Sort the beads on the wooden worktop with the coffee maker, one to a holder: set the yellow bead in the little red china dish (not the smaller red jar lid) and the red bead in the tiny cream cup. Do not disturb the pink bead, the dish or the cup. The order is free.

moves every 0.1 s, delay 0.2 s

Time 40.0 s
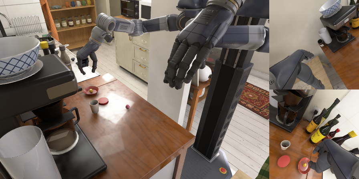C534 R445598438500600500411500454016t515525624i515569625m506543572r490540566l479539559e502569518 L530548341500600500579500561096t515512623i521394624m504394625r487393622l472396602e558547411

hold
hold
hold
hold
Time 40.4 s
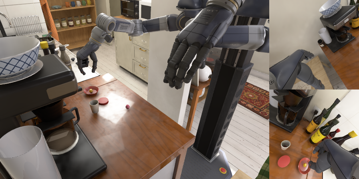C534 R445598438500600500411500454016t515525624i515569625m506543574r490540566l479539559e502569518 L530548341500600500579500561096t515512623i521394624m504394625r487393622l472396602e558547411

hold
hold
hold
R502499499
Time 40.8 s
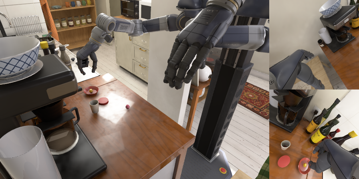C534 R445599438500600500411500454016t515525624i515569625m506543574r490540566l479539559e502569518 L530548341500600500579500561096t515512623i521394624m504394625r487393622l472396602e558547411

hold
hold
hold
hold
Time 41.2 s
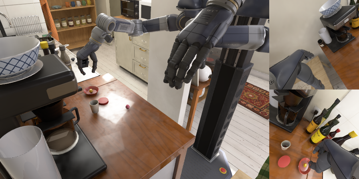C534 R445599437500600500411500454016t515525624i515569625m506543574r490540566l479539559e502569518 L530548341500600500579500561096t515512623i521394624m504394625r487393622l472396602e558547411

hold
hold
